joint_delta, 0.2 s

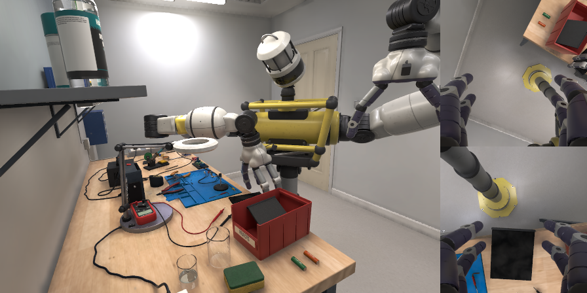R joints 98 29 -86 127 -72 82 -128, 391 -49 48, -16 15 -98, 69 72 0, 154, tips 30 -90 234, 29 90 234, -29 90 234, -29 -90 235. L joints 137 57 -97 112 -53 110 -40, 480 400 351, 0 0 -100, -17 -99 0, 202, tips 29 117 235, 29 -117 235, -29 -117 235, -29 117 235. Torso joints 569. Camera 1323 229 498, -86 -45 -23, -45 89 -6

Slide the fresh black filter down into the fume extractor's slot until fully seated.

R532500478503482525522501t500500500i500500500m500500500r500500500 L500499500499501501500500 T499
